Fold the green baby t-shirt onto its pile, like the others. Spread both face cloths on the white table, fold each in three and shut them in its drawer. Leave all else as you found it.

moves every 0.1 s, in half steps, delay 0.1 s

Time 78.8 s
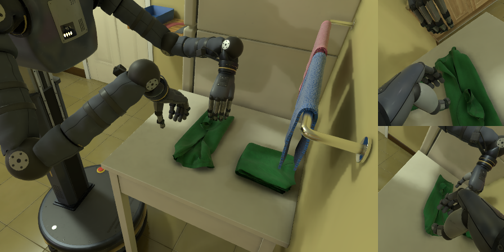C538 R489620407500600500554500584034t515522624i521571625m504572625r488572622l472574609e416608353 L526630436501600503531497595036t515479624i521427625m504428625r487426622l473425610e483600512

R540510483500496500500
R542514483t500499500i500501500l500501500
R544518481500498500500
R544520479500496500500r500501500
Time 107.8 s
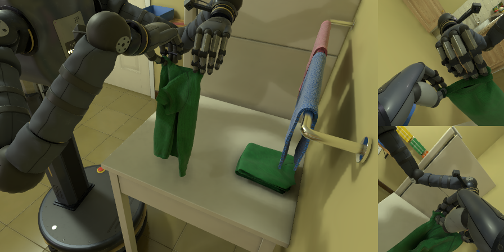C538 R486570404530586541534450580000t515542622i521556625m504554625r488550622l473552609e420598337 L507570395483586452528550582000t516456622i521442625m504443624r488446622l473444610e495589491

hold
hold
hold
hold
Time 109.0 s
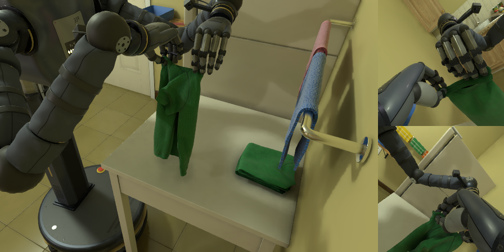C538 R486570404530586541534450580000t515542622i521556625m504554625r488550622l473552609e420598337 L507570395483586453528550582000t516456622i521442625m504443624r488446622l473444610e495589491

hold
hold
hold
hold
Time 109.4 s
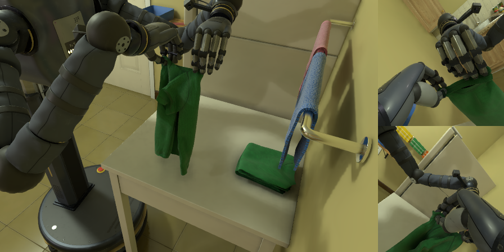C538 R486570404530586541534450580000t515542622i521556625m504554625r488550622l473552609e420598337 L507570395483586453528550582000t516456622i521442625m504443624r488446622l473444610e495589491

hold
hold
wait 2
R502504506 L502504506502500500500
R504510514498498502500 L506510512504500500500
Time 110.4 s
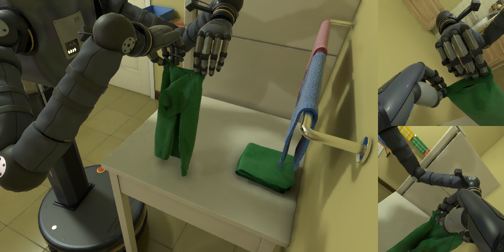C538 R487573408528588538534453582000t515542622i521556625m504554625r488550622l473552609e423598338 L509573399485588455528547584000t516456622i521442625m504443624r488446622l473444610e495590494

R509518524494498502500 L509518524506500498500
R511520526494500502500 L511522524508500498500
R513520528494502502500 L513522524508500498500
R513522528492500504500 L513522526508498498500
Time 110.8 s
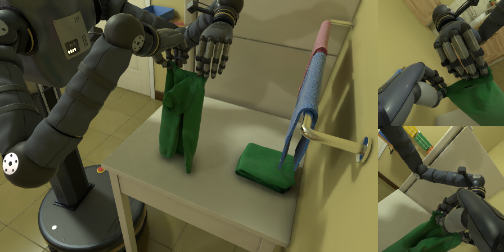C538 R490577413527590535534457584000t515542622i521556625m504554625r488550622l473552609e426598341 L511578404486591460528542586000t516456622i521442625m504443624r488446622l473444610e495591498

R513522530492500504500 L513522528508498498500
R513524532492500502500 L515524530508500496500
R513524532492500502500 L515524530510500496500
R515526532490500504500 L513526530510500498500
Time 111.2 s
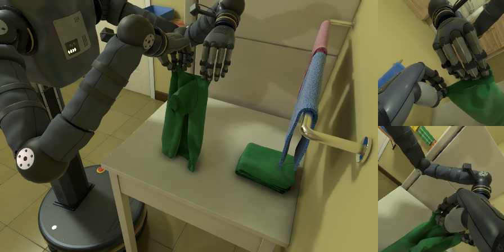C538 R493583420524593529535464586000t515542622i521556625m504554625r488550622l473552609e431598345 L515583410489593466529536589000t516456622i521442625m504443624r488446622l473444610e495591503

R515526532490500504500 L515526530510500498500
R515526532492500504500 L515526530510500496500
R515528532492500504500 L515526530508498496500
R515528532492500504500 L513528530508498498500
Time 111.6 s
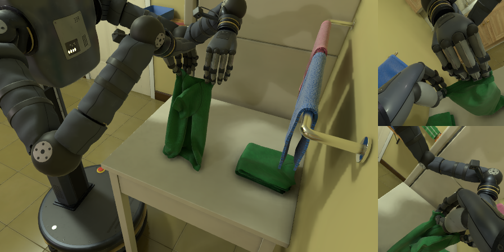C538 R496589426521595523536471588000t515542622i521556625m504554625r488550622l473552609e436598349 L518589417491596473529529591000t516456622i521442625m504443624r488446622l473444610e495592507

R513526530490502502500 L513528528510500498500e501498522
R513528530490502502500 L513528526510500498500
R513528528492500504500 L513528526510500496500
R511528530492500504500 L515528532510498496500
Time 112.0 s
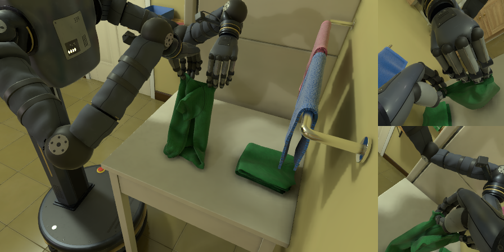C538 R499595432518597516538478590000t515542622i521556625m504554625r488550622l473552609e441598354 L520595422493598479529522593000t516456622i521442625m504443624r488446622l473444610e495593511

R511526536490500502500 L515526538508498498500
R511524540490500502500 L515526544508498498500
R509524544490500504500 L515526550508496496500
R507522546490500502500 L516524554508496496500
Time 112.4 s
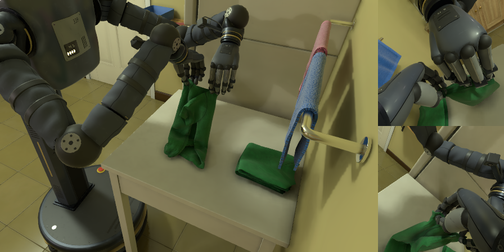C538 R502602435515598511539484591000t515542622i521556625m504554625r488550622l473552609e444598359 L522602424495599487530514594000t516457622i521442625m504443624r488446622l473444610e495594513

R507520550490500502500 L516522560506496498500
R493488522500500500500 L495490524494500500500 B500500499
R490480506 L497494522496500500500 B500500499
L499496520
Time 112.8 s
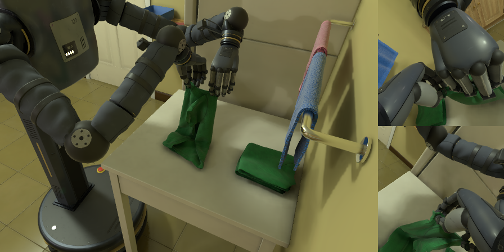C538 R502603436514598510539485591000t515542622i521556625m504554625r488550622l473552609e445597360 L523603425496599488530512595000t516457622i521442625m504443624r488446622l473444610e495594515

hold
L509504522
R504500514498500500500 L502500514498500500500
Le498508484
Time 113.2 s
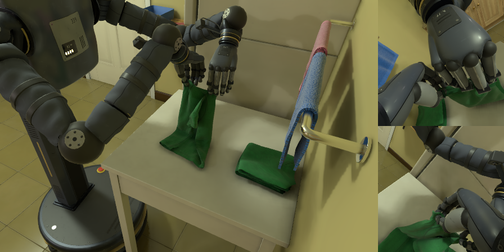C538 R501603437515598510539485591000t515542622i521556625m504554625r488550622l473552609e445598360 L521602425496599487531513594000t516457622i521442625m504443624r488446622l473444610e495594513

R504500516
L506502508e502496500
R508502506 B500500500
L506500506
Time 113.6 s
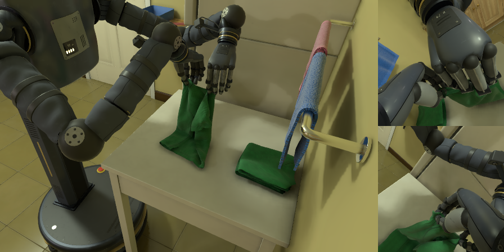C538 R501602438515598509539486591000t515542622i521556625m504554625r488550622l473552609e445598359 L521601426496599487531514594000t516457622i521442625m504443624r488446622l473444610e494595512

R506502510
hold
R506502504
L506502506 B500500500
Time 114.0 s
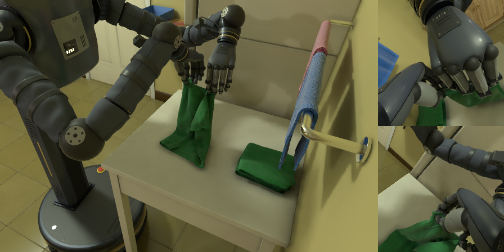C538 R501602439515598509539486591000t515542622i521556625m504554625r488550622l473552609e445598359 L520601426496599487531514594000t516457622i521442625m504443624r488446622l473444610e494595512

Le498508492
L508504506
Le494512486
hold
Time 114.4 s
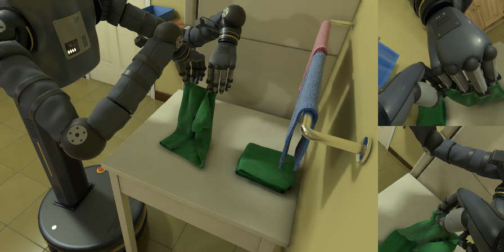C538 R502602439514599509539486591000t515542622i521556625m504554625r488550622l473552609e445598359 L521601426496599486530514594000t516457622i521442625m504443624r488446622l473444610e494596511

hold
hold
hold
hold
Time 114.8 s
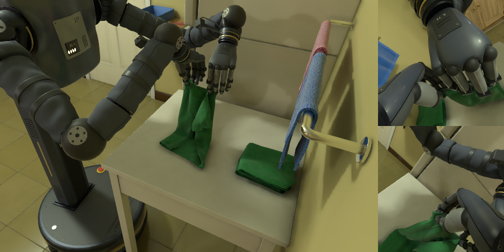C538 R502603439514599509539486591000t515542622i521556625m504554625r488550622l473552609e445598359 L521601426496599486530514594000t516457622i521442625m504443624r488446622l473444610e494596511

hold
hold
hold
hold
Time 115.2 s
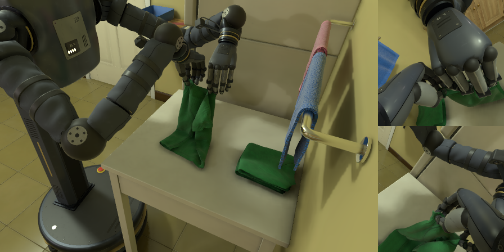C538 R502603439514599509539486591000t515542622i521556625m504554625r488550622l473552609e444598359 L521601426496599486530514594000t516457622i521442625m504443624r488446622l473444610e494596511

hold
hold
hold
hold
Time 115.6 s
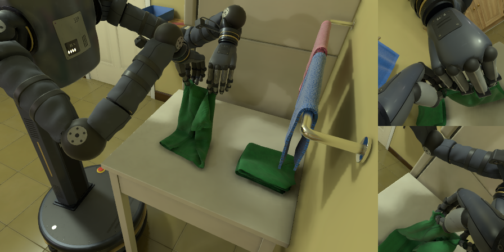C538 R502603439514599509539486591000t515542622i521556625m504554625r488550622l473552609e444598359 L521601426496599486530514594000t516457622i521442625m504443624r488446622l473444610e494596511

hold
hold
hold
hold
hold
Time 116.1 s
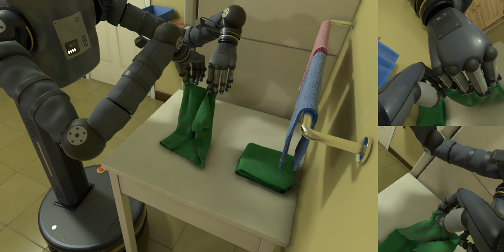C538 R502603439514599509539486591000t515542622i521556625m504554625r488550622l473552609e444598359 L521601426496599486530514594000t516457622i521442625m504443624r488446622l473444610e494596511

hold
hold
hold
hold
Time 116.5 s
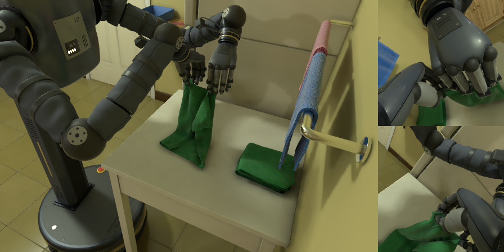C538 R502603439514599509539486591000t515542622i521556625m504554625r488550622l473552609e444598359 L521601426496599486530514594000t516457622i521442625m504443624r488446622l473444610e494596511

hold
hold
hold
hold
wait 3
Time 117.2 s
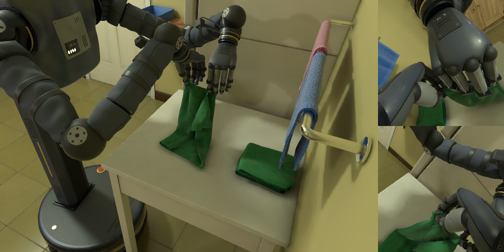C538 R502603439514599509539486591000t515542622i521556625m504554625r488550622l473552609e444598359 L521601426496599486530514594000t516457622i521442625m504443624r488446622l473444610e494596511

hold
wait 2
R496492494 L498496494
R494488486 L496494488500502500500
R491488480 L494492482
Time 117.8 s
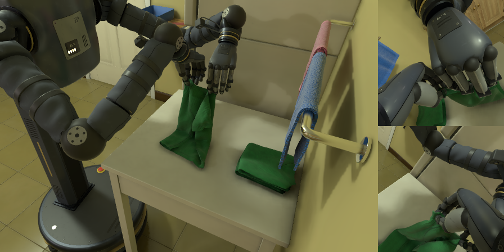C538 R501602438514599509539486591000t515542622i521556625m504554625r488550622l473552609e444597358 L521601426496599486530514594000t516457622i521442625m504443624r488446622l473444610e494595510

R491490476500502500500 L493490478
R489488474 L493488478
R489486474 L493486478502502500500
R489484474498500500500 L493486476
